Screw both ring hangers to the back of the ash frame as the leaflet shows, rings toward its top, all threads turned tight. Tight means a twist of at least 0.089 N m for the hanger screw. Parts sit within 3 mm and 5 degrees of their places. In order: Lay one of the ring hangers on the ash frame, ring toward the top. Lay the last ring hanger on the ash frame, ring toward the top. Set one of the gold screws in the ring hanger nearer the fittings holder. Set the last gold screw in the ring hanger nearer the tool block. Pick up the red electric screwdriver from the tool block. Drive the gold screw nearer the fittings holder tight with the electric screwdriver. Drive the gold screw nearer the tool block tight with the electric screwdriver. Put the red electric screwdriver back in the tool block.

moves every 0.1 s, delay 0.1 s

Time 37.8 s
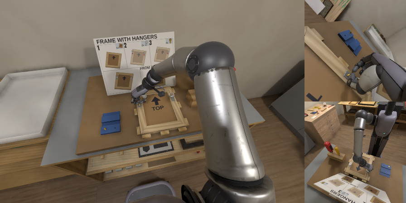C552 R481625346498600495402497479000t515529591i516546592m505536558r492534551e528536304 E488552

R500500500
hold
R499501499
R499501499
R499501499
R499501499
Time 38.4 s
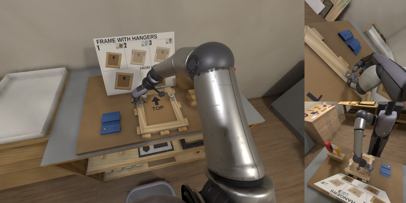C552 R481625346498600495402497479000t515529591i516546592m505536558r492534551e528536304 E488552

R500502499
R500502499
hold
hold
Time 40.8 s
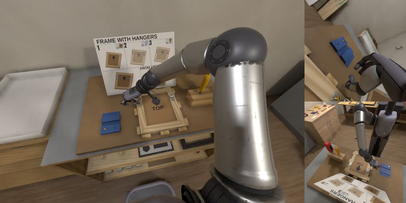C552 R469617336484598515403487478008t515524591i515555591m505536562r492534555e538527299 E488552

R452499459501500499500
R451501460494500493500
R453503463489500489500
R457506466487500487500
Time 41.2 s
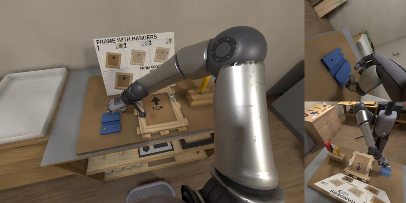C552 R454617324485598516403488478008t515524591i515555591m505536562r492534555e525525296 E488552

R465513472487500487500
R473520478489500489500
R483521487
R491519493496500497500
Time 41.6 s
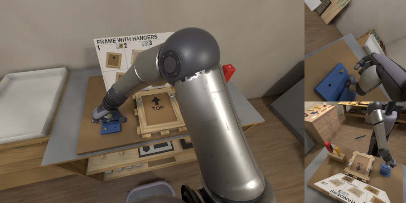C552 R444621315499600502402499479008t515524591i515555591m505536562r492534555e508526291 E488552

R497512497
hold
hold
hold
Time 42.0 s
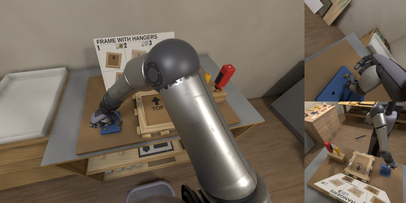C552 R442626313500600500402500479008t515524591i515555591m505536562r492534555e506529292 E488552

hold
R501505499
R501511499
R501514499
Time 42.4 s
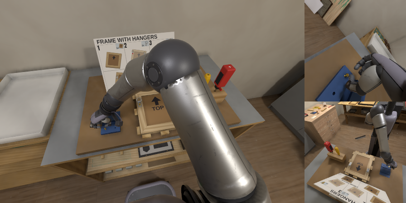C552 R442627313500600500402500479008t515524591i515555591m505536562r492534555e506530293 E488552

R500512499
R500508499
hold
hold
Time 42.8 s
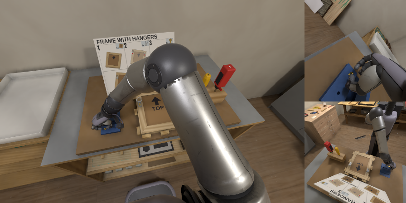C552 R442630313500600500402500479008t515524591i515555591m505536562r492534555e507532294 E488552

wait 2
Rt500505500i501495500
R500499499
Ri500495500
Ri500495500
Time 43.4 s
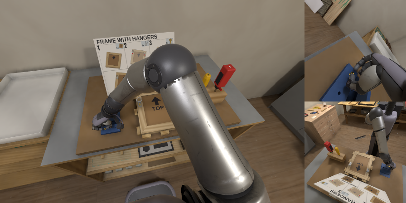C552 R442630313500600500402500479002t515528591i515551592m505536562r492534555e507532294 E488552

Ri500495500
Rt500502500i501495500
Rt500503500i501495500
Rt500501499i500499499
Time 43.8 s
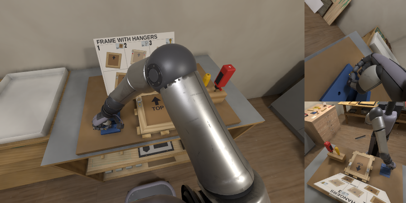C552 R442630313500600500402500479000t515529591i516546592m505536562r492534555e507532294 E488552

Rt500503497i500497497m500500498r500500498
R500500500m500500497
Rt501504498i501496498r500500498
Rt501504499m500500497r500500498
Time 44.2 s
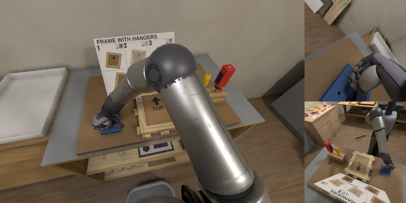C552 R442630313500600500402500479000t514529590i516546591m505536560r492534553e507532294 E488552

hold
Rm500500497r500500498
hold
hold
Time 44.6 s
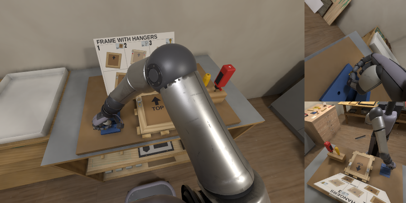C552 R442630313500600500402500479000t515529590i516546592m505536556r492534551e507532294 E488552

R500496499m500501499r500501499
R500491499
R500483499
R502476500
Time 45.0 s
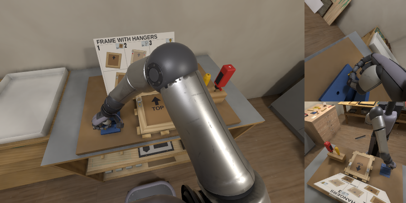C552 R442628313500600500402500479000t515529591i516546592m505537555r492535550e507530293 E488552

R509471504
R519471509500499500500
R535478518500498500500e522484496
R549488524500496500500
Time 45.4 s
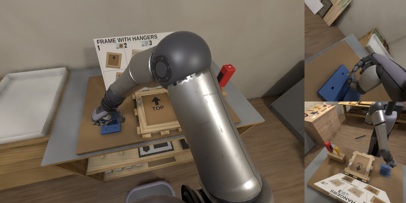C552 R448619316500600500402500478000t515529591i516546592m505537555r492535550e511524291 E488552

R558495529500496500500
R563499531500495500500
R564500531500495499500e534501511
R564500531500495499500e532503510
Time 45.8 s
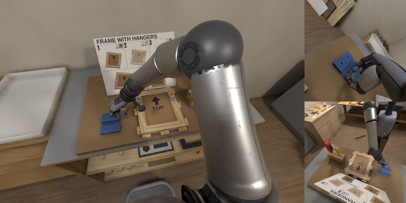C552 R467618326499600500404500473000t515529591i516546592m505537555r492535550e523523294 E488552

R564500531500496499500e530504509
R564500531500496499500e531507510
R564500532500496500500e530509510
R564499532500495500500
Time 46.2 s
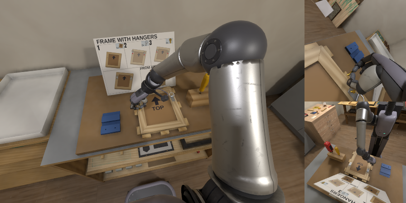C552 R488618336500600500405500469000t515529591i516546592m505537555r492535550e533525297 E488552

R564499532500495499500
R564500531500495499500
R564500531500495499500
R563501530500496499500
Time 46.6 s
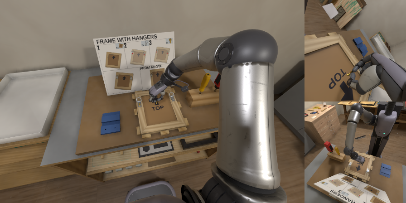C552 R509618347500600500407500463000t515529591i516546592m505537555r492535550e542530301 E488552

R556504527500496499500e518524512
R545509522e513524512
R530513514500498500500e508521510
R516514507
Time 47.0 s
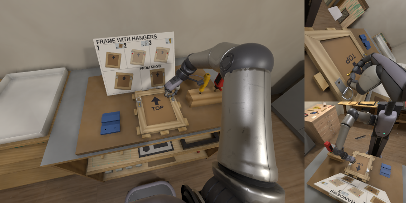C552 R525621355500600499408500460000t515529591i516546592m505537555r492535550e547538305 E488552

R507510502
R502505500
R500501499501500499500
R499500499
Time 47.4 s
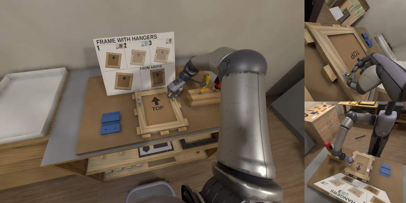C552 R527624356500600500409500460000t515529591i516546592m505537555r492535550e548541306 E488552

hold
hold
R498500500495500499500
R498502501491500499500
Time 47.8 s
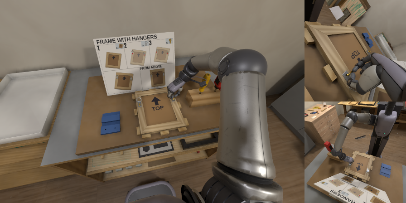C552 R527624356501600499409500460000t515529591i516546592m505537555r492535550e548541306 E488552

R498503502491500499500
R498503501
hold
R499500499
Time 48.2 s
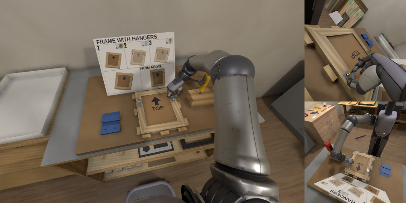C552 R526625356501600491409498460000t515529591i516546592m505537555r492535550e546546308 E488552

hold
hold
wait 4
R500500498
hold
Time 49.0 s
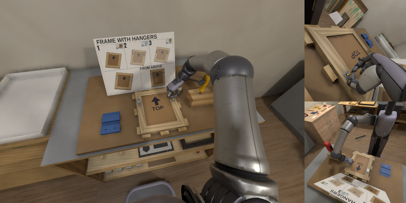C552 R526625356501600491409498460000t515529591i516546592m505537555r492535550e546546308 E488552

hold
R499500499
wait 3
R499499498
hold
R499499498
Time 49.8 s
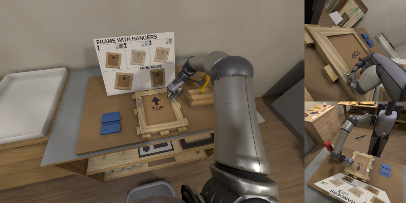C552 R526625356501600491409498460000t515529591i516546592m505537555r492535550e546546308 E488552

hold
hold
R499500499
hold
R499501499
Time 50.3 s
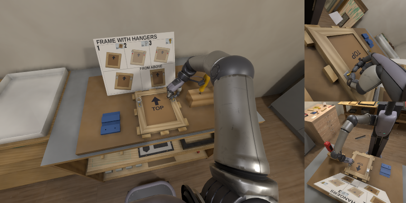C552 R526626356501600491409498460000t515529591i516546592m505537555r492535550e546546308 E488552

R499501499
R499501499
R499501499
R500501499
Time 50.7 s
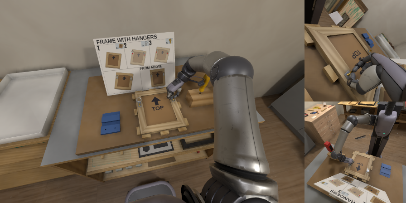C552 R526626356501600491409498460000t515529591i516546592m505537555r492535550e546546309 E488552

R500501499
hold
R499500498
hold
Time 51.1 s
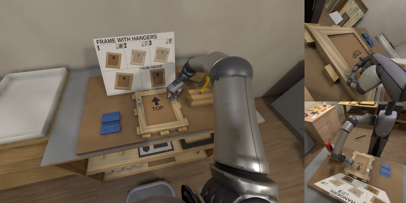C552 R526627356501600491409498460000t515529591i516546592m505537555r492535550e546546309 E488552

R499499499
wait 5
Rt501504499
Rt501502499i500498499
Rt500499500i500501500
Rt500498500i500502500
Rt500497500i500504500
Rt500492500i499510500m500500502r500499502
Rt499492501i498511500m500499504r500499504
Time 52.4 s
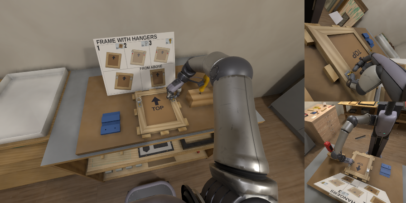C552 R526627356501600491409498460006t515526591i516551592m505537556r492535550e546547309 E488552

Rm500500505r500499504
Rt499497500m500500504r500500503
Rt500499499m500500503
Rr500500501
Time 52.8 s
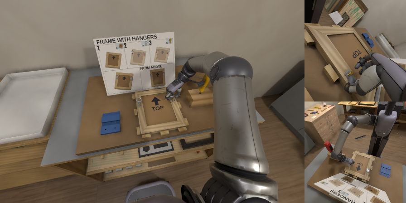C552 R526627356501600491409498460015t514520591i514559592m505537562r492534555e546547309 E488552

R500497498
R500493498
R500486499
R499478499
R499469499
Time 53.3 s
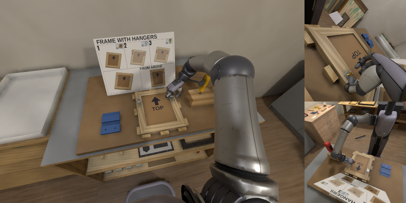C552 R526624356501600491409498460015t514520591i514559592m505537562r492534555e546544308 E488552

R499460498500501500500
R500452496501502500500
R501446493502504500500
R503442490503506500500
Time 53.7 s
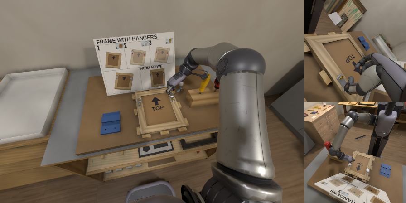C552 R526611355501600492408498461015t514520591i514559592m505537562r492534555e548536303 E488552

R505440486504509500500e507457468
R505444485505510500500
R504451486505510500500
R503463488504508500500
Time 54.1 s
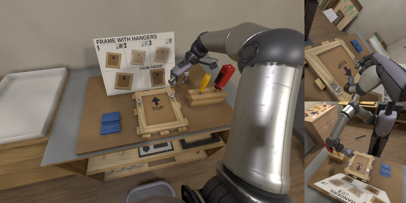C552 R528593352501600497405500470015t514520591i514559592m505537562r492534555e550522293 E488552

R502474491503505500500
R501484495501503500500
hold
hold
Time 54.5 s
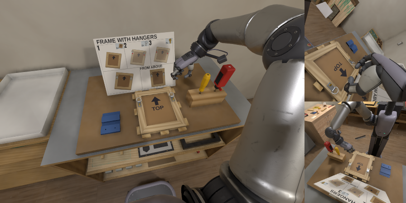C552 R529585350500600500403500476015t514520591i514559592m505537562r492534555e551518288 E488552

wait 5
R498499499
hold
hold
hold
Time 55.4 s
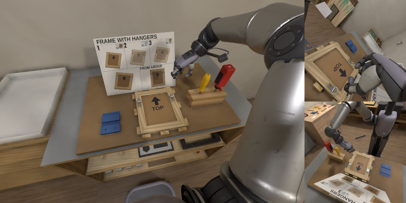C552 R529584349500600499403500476015t514520591i514559592m505537562r492534555e551518288 E488552

hold
Ri500501500
Rt500497505i500505506m500500506r500499502
Rt500488512i500515513m499505522r500498514
Rt501477513i501524512m498526538r498514538
Rt499475507i503520505m499546534r497542544
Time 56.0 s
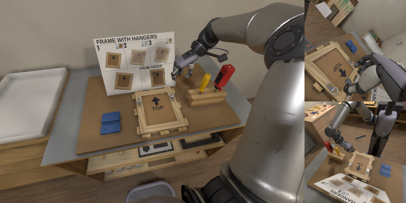C552 R529584349500600499403500476039t515507603i514576605m504542587r492532574e551518288 E488552

Ri502512499m499542519r497555529
Rt498491498i503505498m500525504r500537509
Rm500514500r501517499
Rr501509498
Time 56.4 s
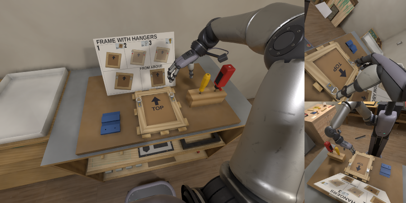C552 R529584349500600499403500476080t513490603i517585605m504586606r489584603e551518288 E488552

Rm500504500
hold
R501500498500501499500
R504500497498503498500e507501499
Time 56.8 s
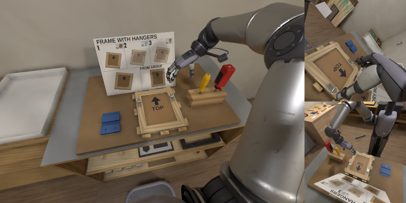C552 R529584349500600499403500476080t512489603i518586605m504589606r490590602e551518288 E488552

R508500495495506495500e514502498
R513500495493509493500e522505497
R518500495492513490500e528508496
R523499496492517488500e534511494
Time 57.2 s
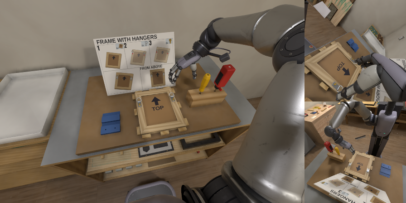C552 R533585348507599492401506484080t512489603i518586605m504589606r490590602e557519287 E488552

R527497499493521487500e538514492
R531494503496526486500e542517490
R535491508499531486500e545521488
R539488513503537487500e546524486
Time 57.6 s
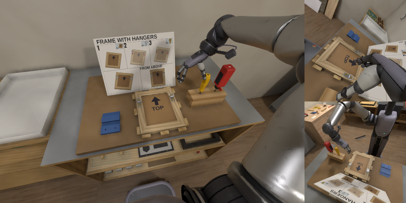C552 R543583348518597483403520510080t512489603i518586605m504589606r490590602e570524285 E488552

R542485517506541489500e545527484
R545482520510545493500e543530483
R548479522513547496500e539531483
R550476522514548500500e535533482
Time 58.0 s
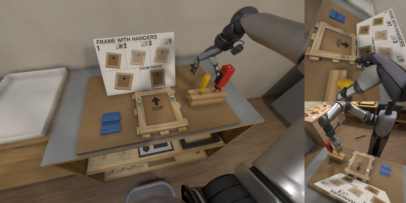C552 R557578354519597482421526555080t512489603i518586605m504589606r490590602e584534279 E488552

R551475521515547503500e531532483
R549476518515544506500e526530484
R546478514514539507500e521526487
R539482510512533507500e516522489
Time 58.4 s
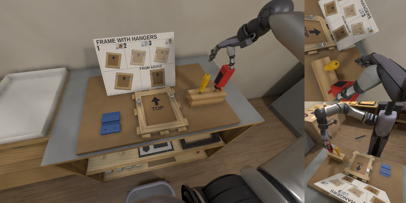C552 R573571361506599492457510590080t512489603i518586605m504589606r490590602e593543274 E488552

R531486507510525505500e512518491
R520490504507517503500e508512494
hold
hold
